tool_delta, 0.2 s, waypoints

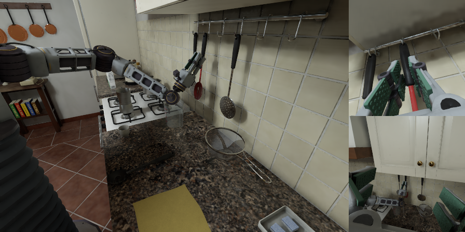R -341 -200 310, 69 7 72, 67 31 -67, 112. L 115 140 831, 58 -77 27, 41 -1 -91, 18. Camera 535, -1 48 88, 100 3 0

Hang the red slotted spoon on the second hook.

R500499500500500500500 L500499500501500499482
